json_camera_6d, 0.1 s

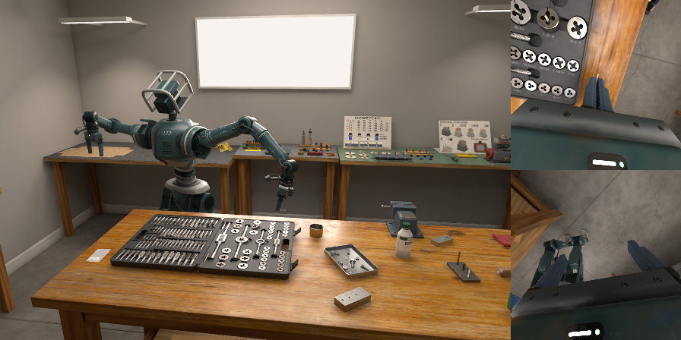R -920 -99 2113, 1 96 29, -80 -17 58, 110. L 107 178 1727, -24 92 31, 15 -28 95, 3. Base. Camera 756, -1 -96 -29
{"right": {"position": [-0.920, -0.099, 2.113], "rotation": [-0.606, 0.236, -0.759, -0.795, -0.165, 0.583], "gripper": 0.110}, "left": {"position": [0.107, 0.178, 1.727], "rotation": [-0.959, -0.275, 0.069, 0.148, -0.280, 0.948], "gripper": 0.003}, "base": [0.000, 0.000, 0.000]}

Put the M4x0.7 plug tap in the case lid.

{"right": {"position": [-0.920, -0.099, 2.113], "rotation": [-0.606, 0.236, -0.759, -0.795, -0.165, 0.584], "gripper": 0.110}, "left": {"position": [0.106, 0.178, 1.727], "rotation": [-0.959, -0.275, 0.069, 0.148, -0.279, 0.949], "gripper": 0.000}, "base": [-0.001, 0.000, -0.001]}
